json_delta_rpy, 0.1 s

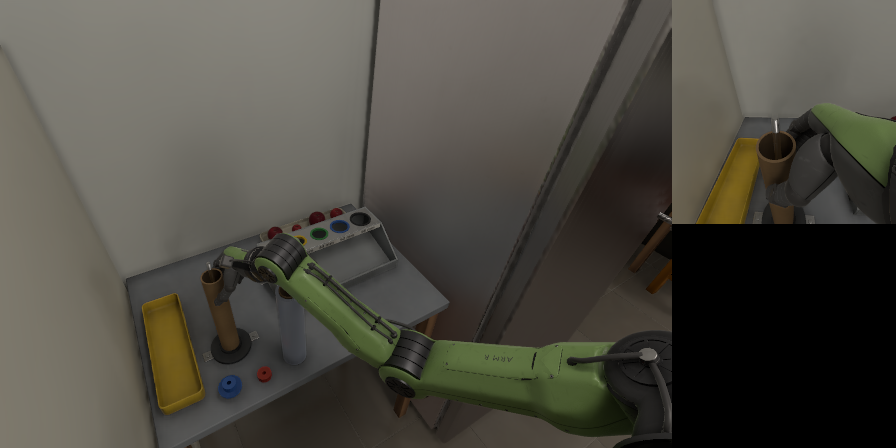R 738 -241 213, 43 36 -83, 65 -76 0, 39, tips 15 17 125, 24 72 126, 6 70 126, -10 41 66. Base. Camera 332 137 813, 28 -71 -64, -92 -38 2

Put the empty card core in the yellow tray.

{"arm": {"grip": 0.23, "thumb": {"thumb_x": 1.0, "thumb_y": 7.8, "thumb_z": 0.0}, "index": {"index_x": -1.1, "index_y": -3.9, "index_z": -0.1}, "middle": {"middle_x": 0.0, "middle_y": -3.1, "middle_z": 0.1}, "ring": {"ring_x": 0.0, "ring_y": 0.0, "ring_z": -2.1}}}
